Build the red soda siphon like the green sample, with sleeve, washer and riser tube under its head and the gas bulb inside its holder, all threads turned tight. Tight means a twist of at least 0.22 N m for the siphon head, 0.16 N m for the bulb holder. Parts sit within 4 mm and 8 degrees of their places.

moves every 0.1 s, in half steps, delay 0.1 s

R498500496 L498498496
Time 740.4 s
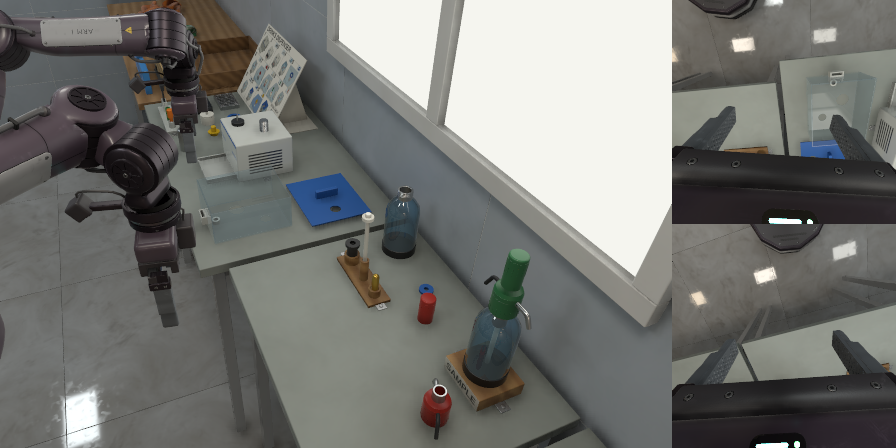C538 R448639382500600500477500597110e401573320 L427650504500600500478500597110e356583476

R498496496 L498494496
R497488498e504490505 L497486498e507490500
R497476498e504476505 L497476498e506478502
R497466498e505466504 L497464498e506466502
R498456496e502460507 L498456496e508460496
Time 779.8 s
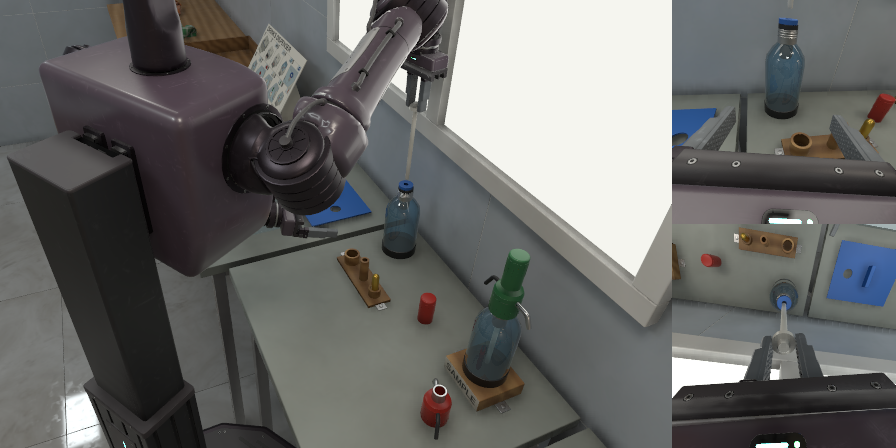C538 R550632524500600500440500580026e530560451 L505703514596521520520500402110e389636520

R498510496
R499510494
R499510494
R499512494
R501512496
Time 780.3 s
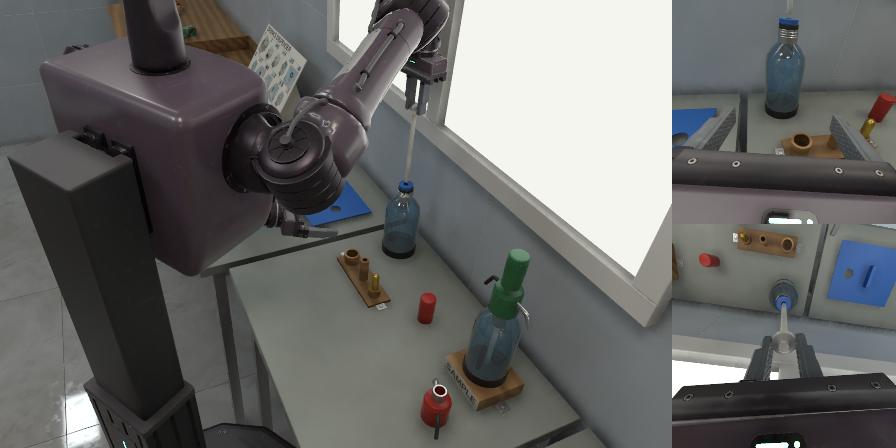C538 R550635525500600499440500580026e531561451 L505703515596521520520500402110e389636520

R501510496
R499510494
R498510493
R499510494
R499510494
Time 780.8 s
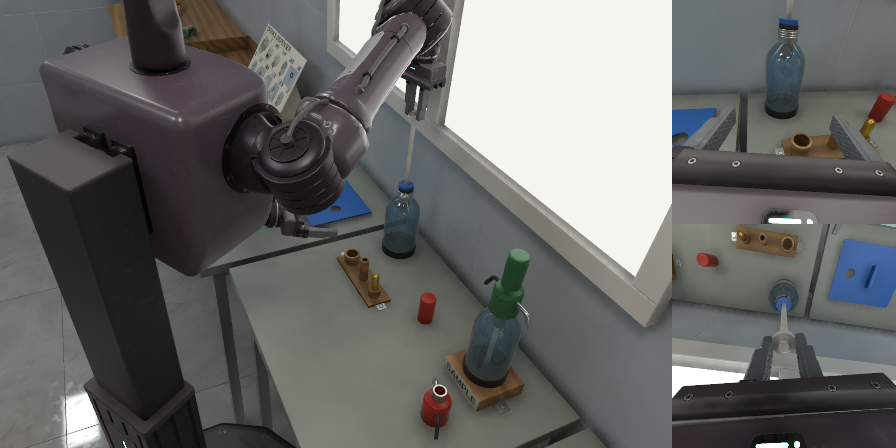C538 R550638525500600499440500580026e532562451 L505703515596521520520500402110e389636520

R498508496
R498504496
hold
hold
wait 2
R500500493
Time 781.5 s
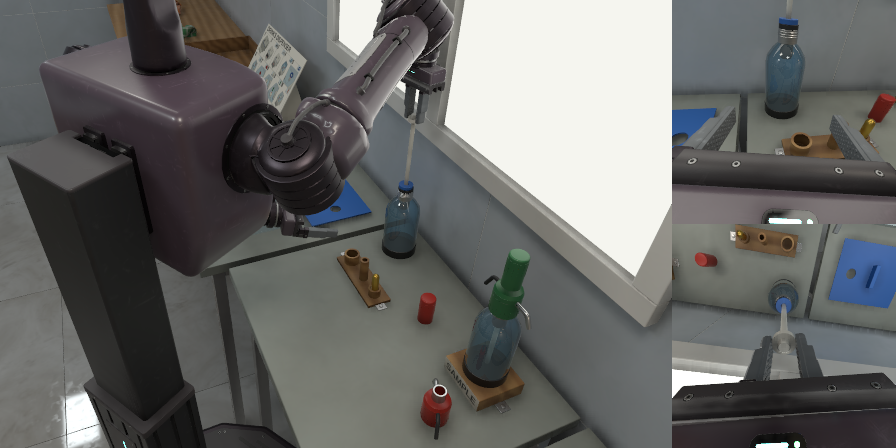C538 R550639525500600499440500580026e533563451 L505703515596521520520500402110e389636520

R500500490
hold
R499498494
hold
hold
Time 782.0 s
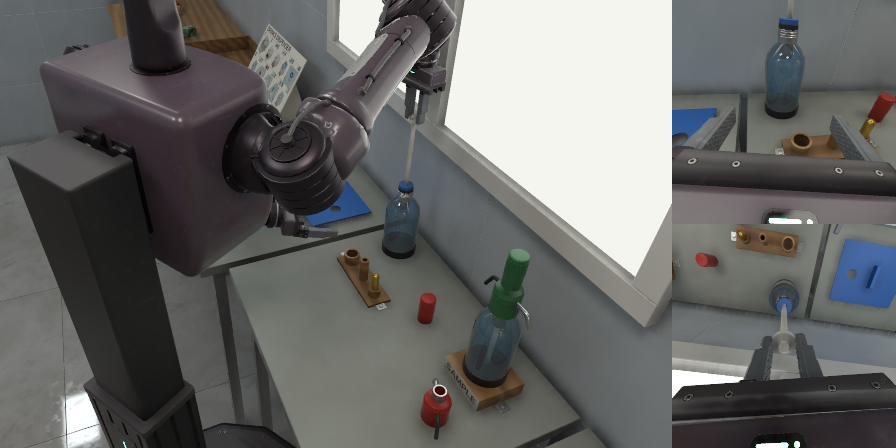C538 R550639524500600500440500580026e533563450 L505703515596521520520500402110e389636520

R499506494
R499518494
R499534494
R500550497
R500564497
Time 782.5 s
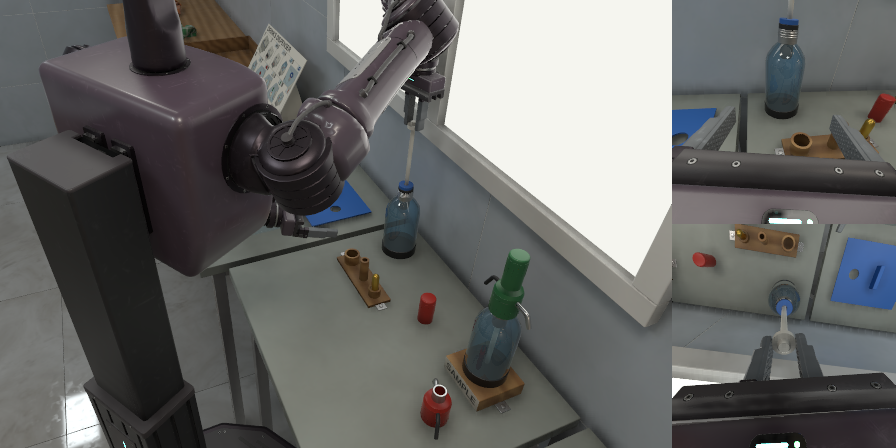C538 R550647524500600499440501580026e536566450 L505703515596521520520500402110e389636520

R498574496e512538507
R499576494e510538507
R499578494e510550510
R498578496e508560513
R500576497e505564514
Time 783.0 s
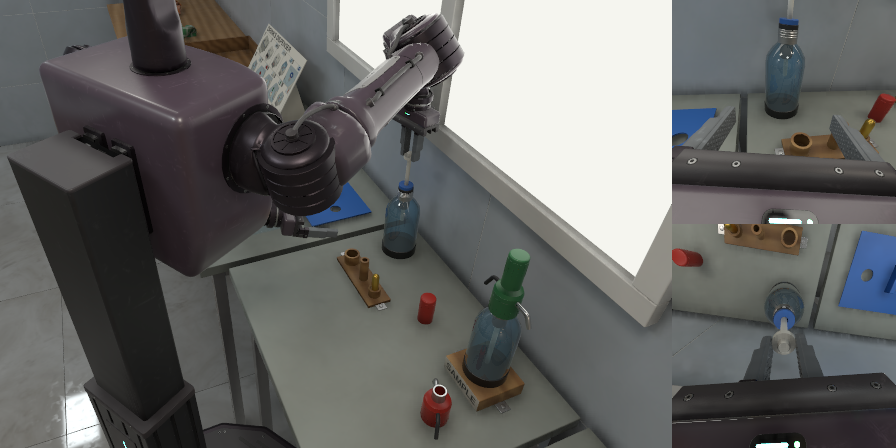C538 R550668524500600499440500580026e539578452 L505703515596521520520500402110e389636520

R500568497e500558513
R500556497e496544512
R498538496
R499522494502500501513
R500508497
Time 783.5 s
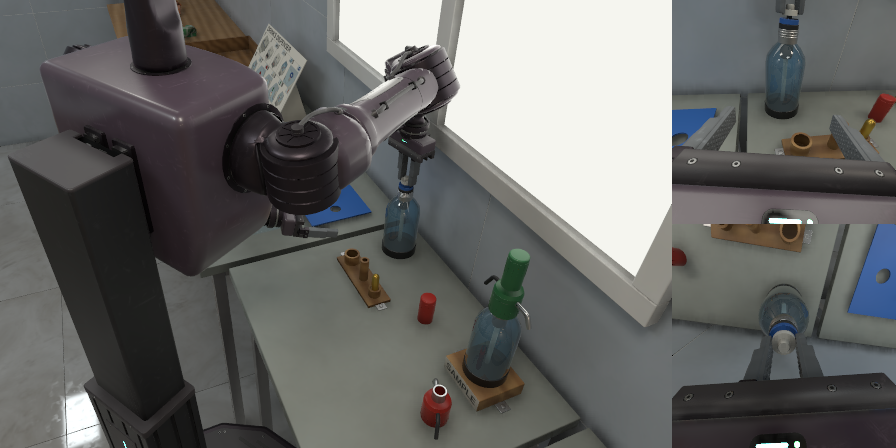C538 R550682524500600500440500580026e540587453 L505703515596521520520500402110e389636520

R499502494500500500500
hold
hold
R500498497
hold
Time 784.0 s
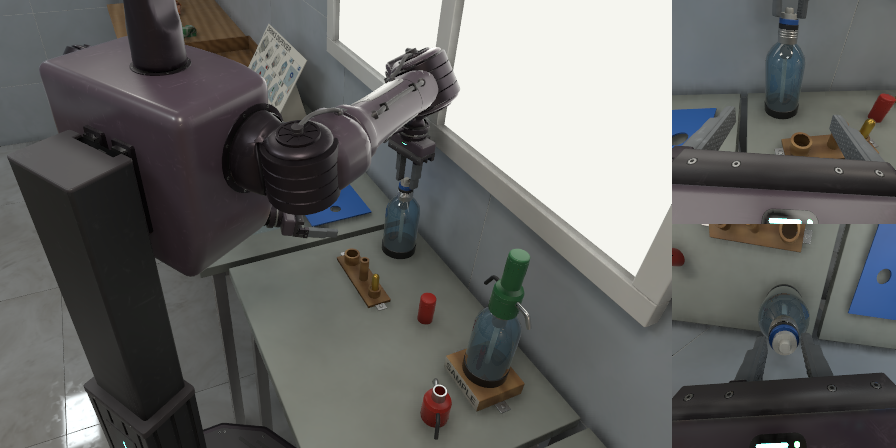C538 R550682524500600500440500580039e540588453 L505703515596521520520500402110e389636520

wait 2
R498496496 L501498498
R498484496 L510498500
R498470493500498500503 L523498502
R494456481500492500500 L541500506
R491454463500484500507 L556500509
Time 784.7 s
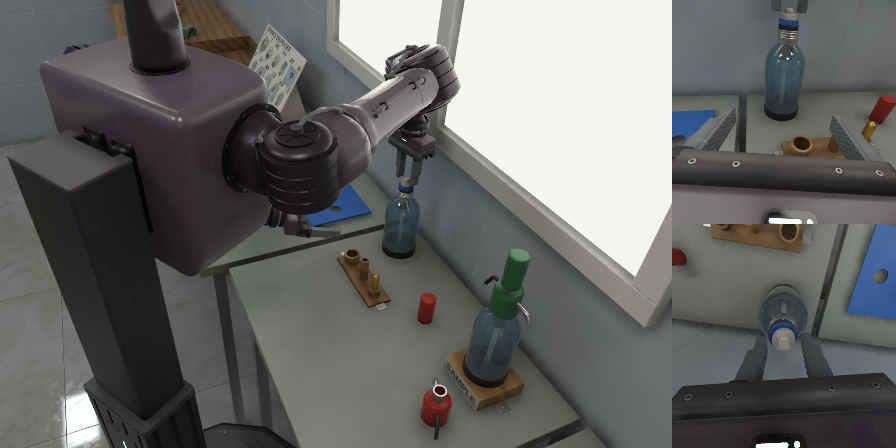C538 R550678524500600500439500579039e542584452 L509704515596521520520500402110e392637520

R481478436500476500500 L572498511
R472510411500470500505 L579498512
R469524401500466500500 L572498511
R469526401500466500505 L556498509e550506493
R472526401500466500500 L538498506e539502495
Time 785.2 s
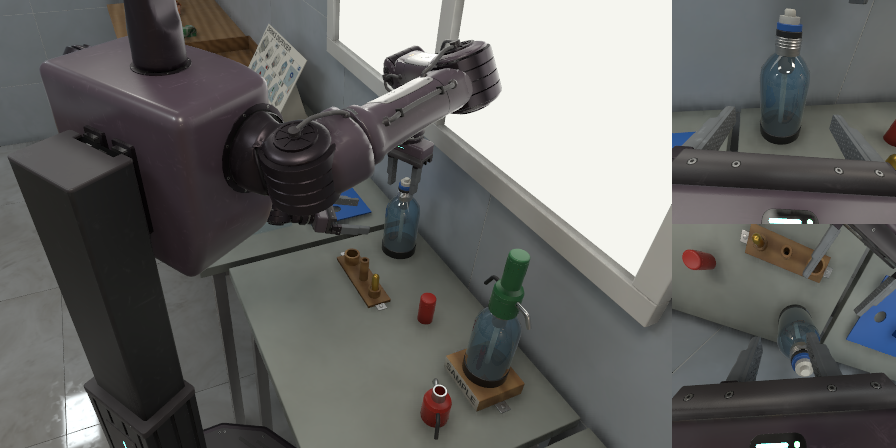C538 R544677504500600500420500560056e556579434 L528704519596521520520500402110e406640518

R478528400500466500504 L522498504e526502495
R486528399499468502500 L509500502
R493526400499468502505e525502434
R500526400500468500500e522508431
R506528402500468500505e524528418
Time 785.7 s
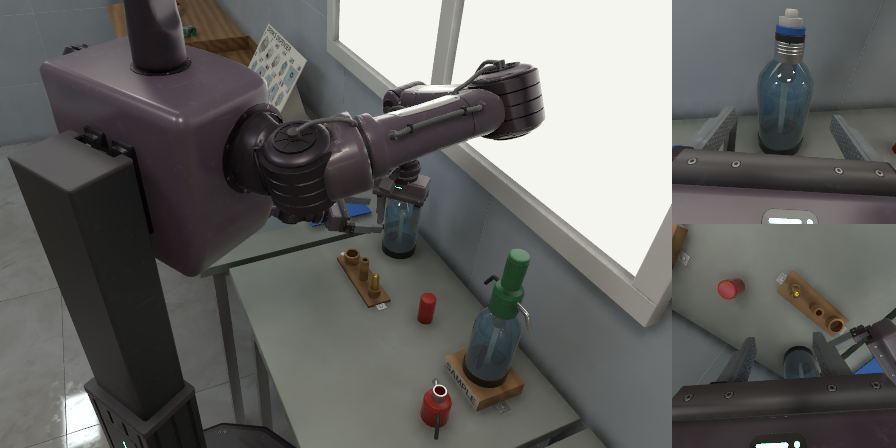C538 R541685477500600500405500533065e565580413 L532704520596521520520500402110e409640517

R512528401500466500500e522548404
R516528399500466500504e513542400
R519528399498468499500e504538402 L498498499501500498500
R519528402498468499500e495534401
R518528403500466500500e486532396
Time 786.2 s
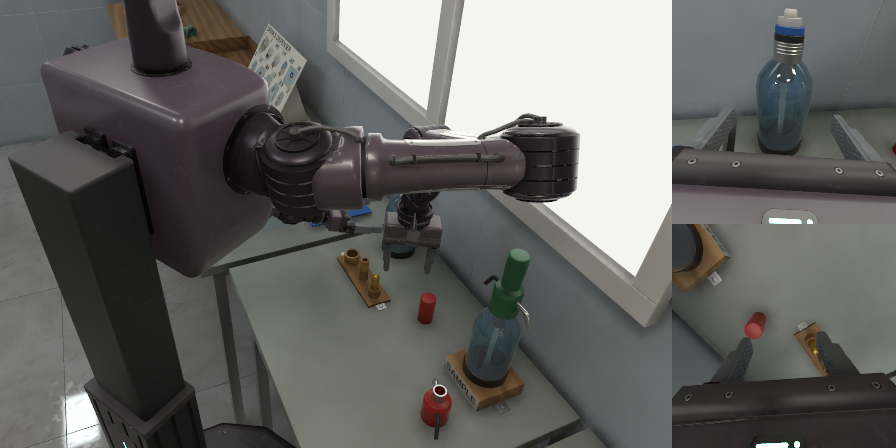C538 R545693450500600500400500502074e568591385 L533704520596521520520500402110e409640517

R518526403500466500500e475526394 L496498499
R516526402500468500500e464522398
R518526403498468499500e457516405
R518526403498466499500e450512410
R520526404500466500500e447506417
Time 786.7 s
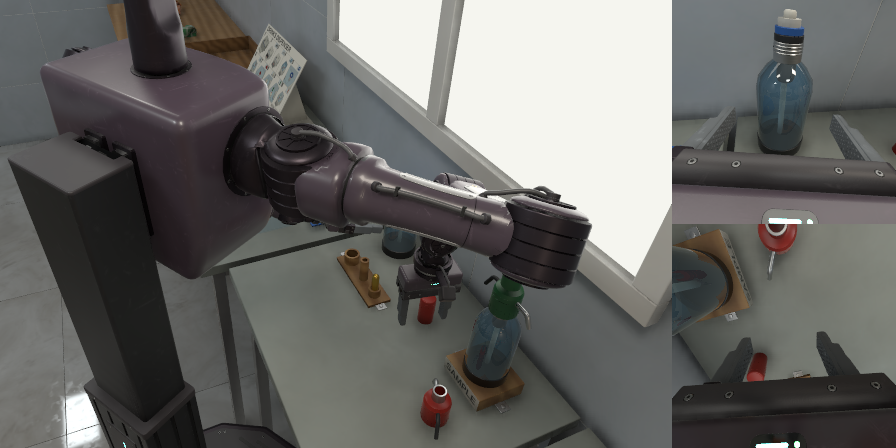C538 R551701423500600500404500471074e557597355 L532704520596521520520500402110e409640517

R518526406500468500500
R516524412500470497500
R512518431501474498500
R509514449500482500500
R506508469500488500500
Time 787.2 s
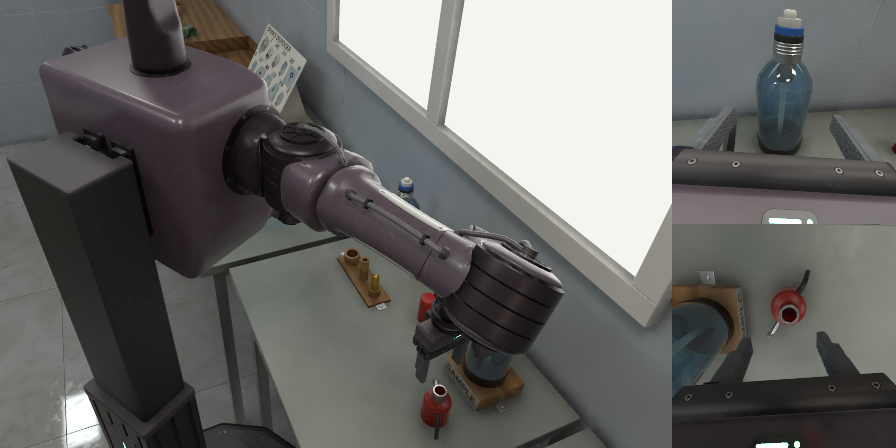C538 R556707401500600501415500447074e544596339 L532704520596521520520500402110e409640517

R500504483
hold
hold
hold
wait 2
R498498503 L496498499
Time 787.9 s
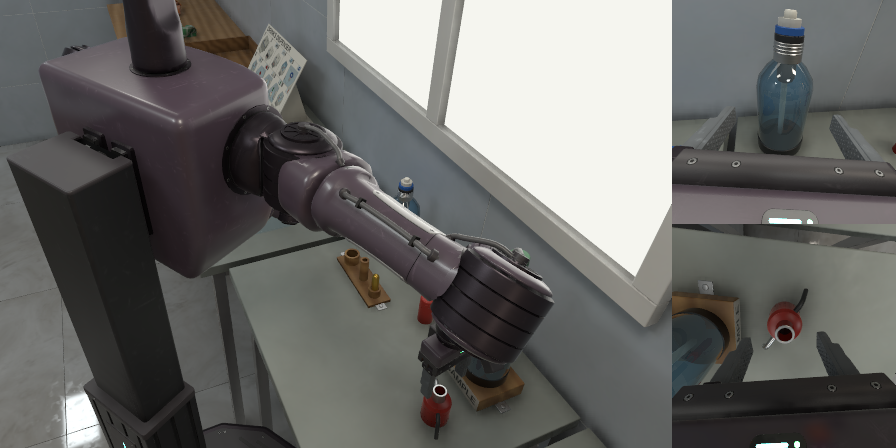C538 R557708397500600500417500444074e542595338 L532704520596521520520500402110e409640517

R496498505 L494498501
hold
hold
hold
R496512499 L513502502
R496528499500504500500e526494525 L531506506
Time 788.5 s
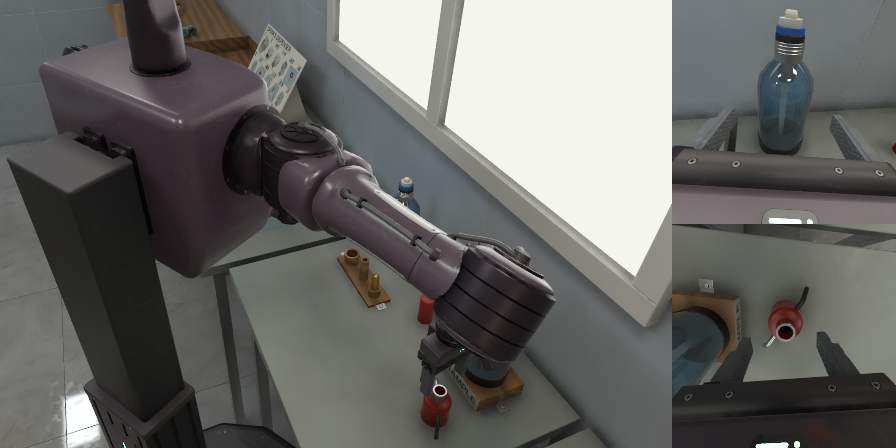C538 R557709398500600501417500444074e543596339 L532704521596521520520500402110e410640517

R498542499498506499500e537494533 L553510510
R498550499500508500500e541498539 L566512515
R497554498500508500500e539504542 L570514513
R494552498500508500500e536510542 L566512512
R496542499501508498500 L548508509
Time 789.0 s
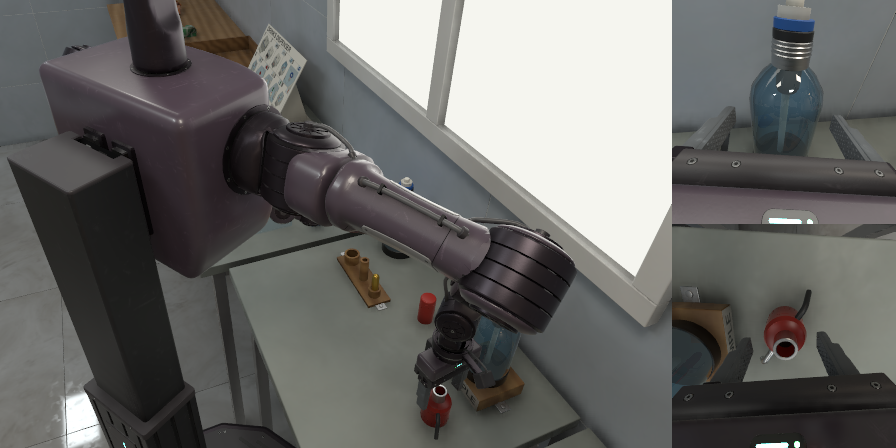C538 R557722398500600500414500449074e553596349 L549708524596520519520500402110e427644508

R496528499 L528504506
R496512499 L510500503
L502498501
hold
R498498499500502500468 L497498498500500500462
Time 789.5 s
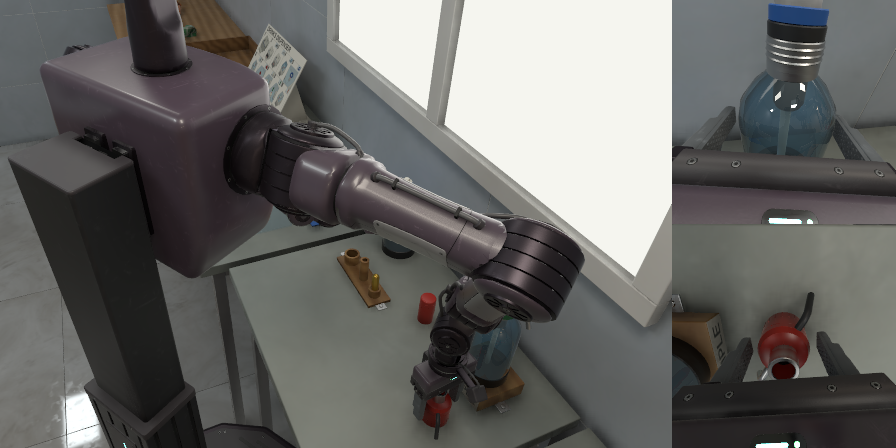C538 R556727398500600500413500451074e555597352 L555709525596521520520500402110e431645504

hold
hold
L497496500
hold
hold
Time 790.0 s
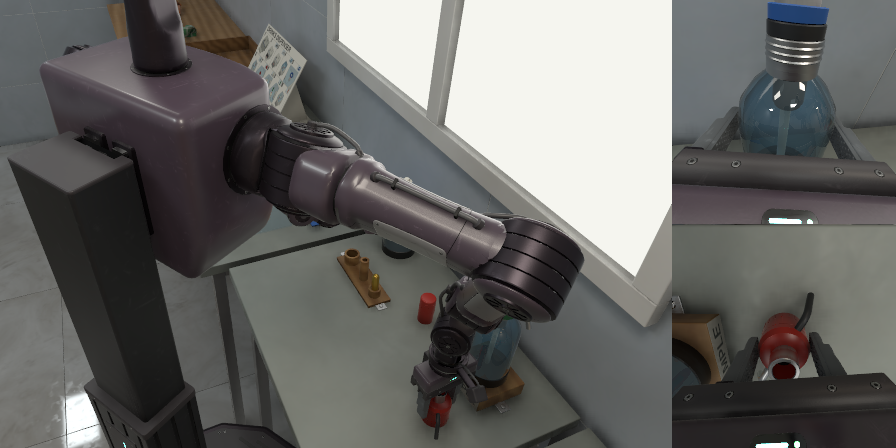C538 R557727398500600500412500452053e555597352 L555709525596521520520500402087e431645504

hold
hold
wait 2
R497484500500498500500 L488492499
R496466502500492500500 L481486496
R489446512498474499500 L473486490
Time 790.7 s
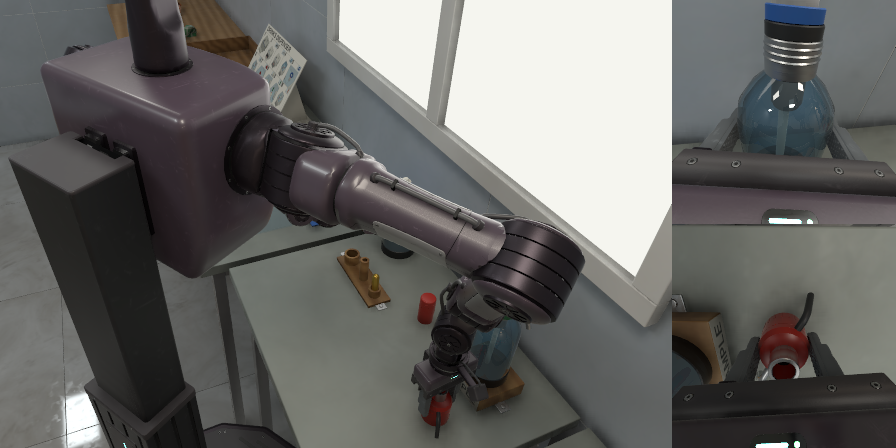C538 R557724398500600500414500450053e553596350 L554709525596521520520500402087e429645506

R480432523498456499500 L466486485
R470426540500442500500 L465490483
R462426554500434500500 L466490485
R460428563500432500500 L475494486
R459430564500432500500 L483498492
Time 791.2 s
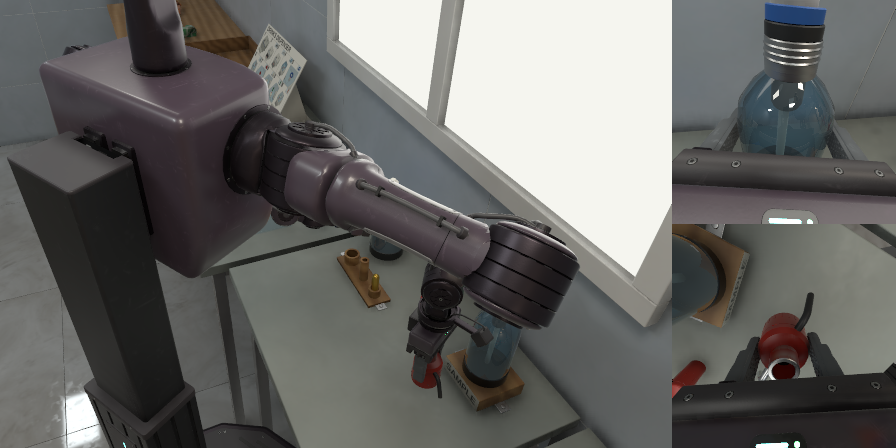C538 R549705410500600500452500412053e552594348 L546707521596521520520500402087e421644511

R457430563500432500500 L491502496
R457428563500432500500 L495502496
R456426562500432500500
R457430560500434500500 L496496499
R461438555500440500500
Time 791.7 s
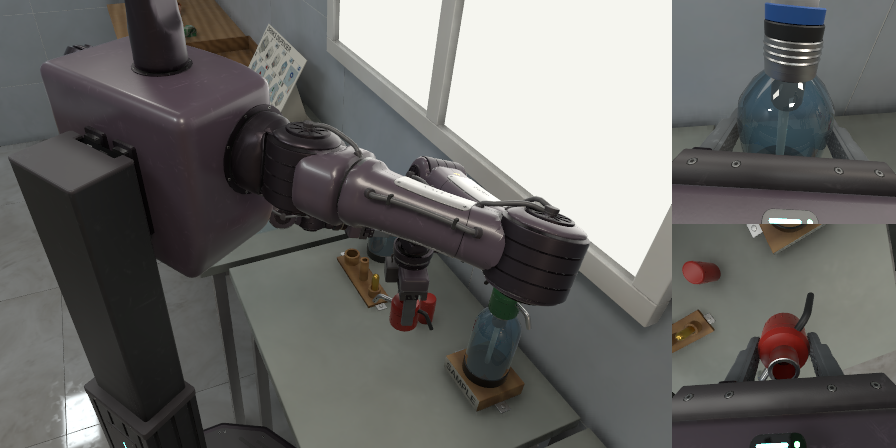C538 R538686427500600500515500401053e560596361 L545709521596521520520500402087e421645510

R467446547500448500500
R467448547500452500500e529476575 Le503500500
R462440554499444502500e527448590
R461430561500434500500e518434599
R459428567500432500500e508422596
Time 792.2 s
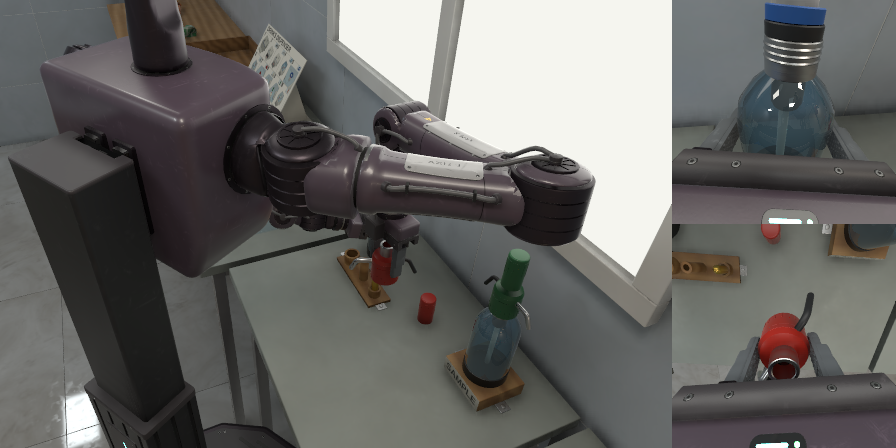C538 R528670442500600500565500424053e567587383 L545709521596521520520500402087e421644510

R461432571500432500500e494414594
R468440579500432500500e482410590
R478450586500432500500e469408584
R492464594500432500500e463420579
R505480596502432501500e463448575
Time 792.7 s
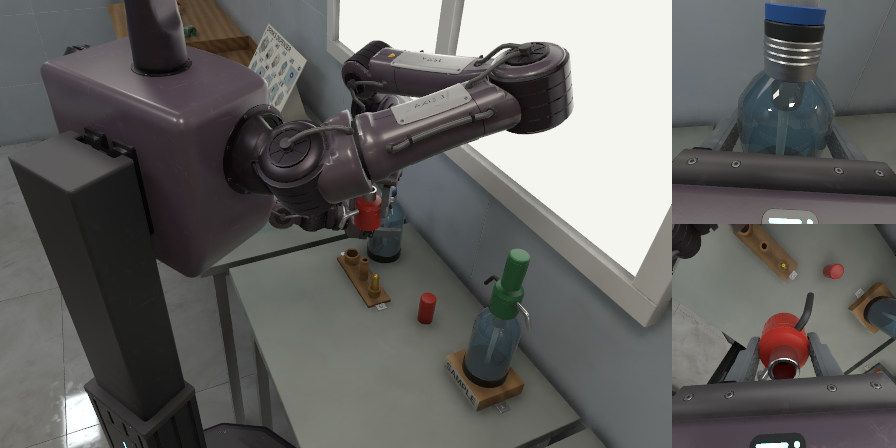C538 R522656464501600499598499479053e561564407 L545709521596521520520500402087e421645510

R516496598502432501500e470474573
R526510598502432501500e476498575
R533520593500432500500e480514573
R536526588501432498500e477516570
R538530586503430500500e470512570
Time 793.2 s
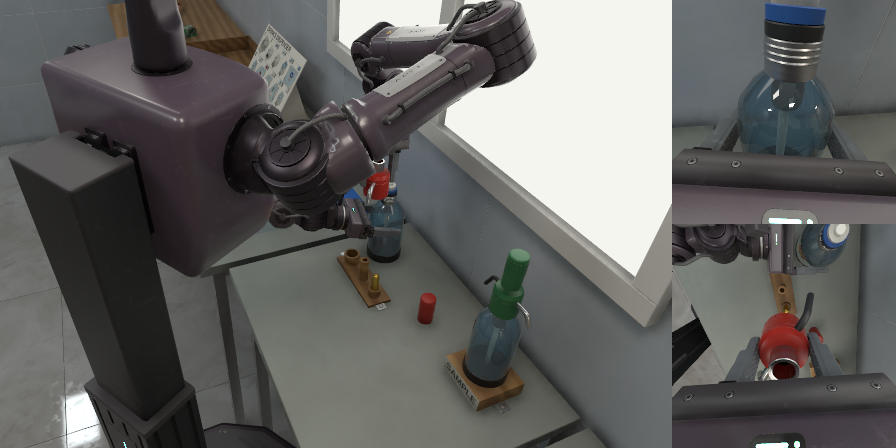C538 R530659491500600499591500542053e554562426 L545709521596521520520500402087e421644511

R538530586502430501500
R538528586500432500500
R535526579501436498500e464536571
R529522567503448500500e474544558
R523518550500460500500e478542546
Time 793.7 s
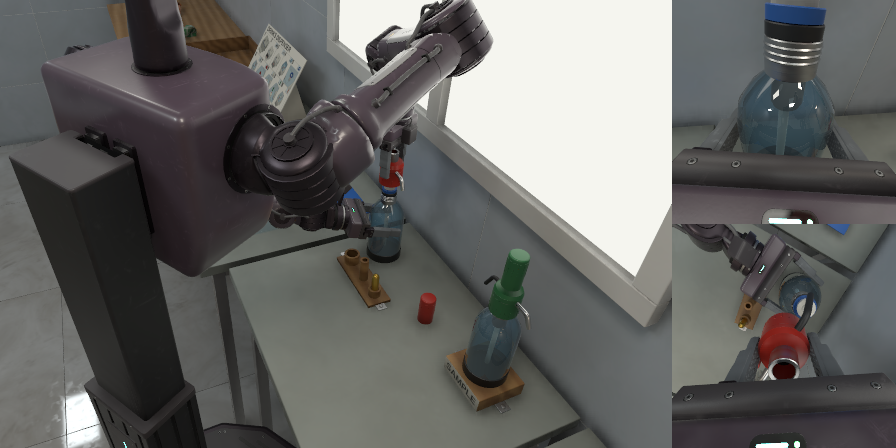C538 R540667514500600499551500586053e544568443 L545709521596521520520500402087e421644511

R514512528500474500500
R506506512500486500500
R502500504501494498500
hold
hold
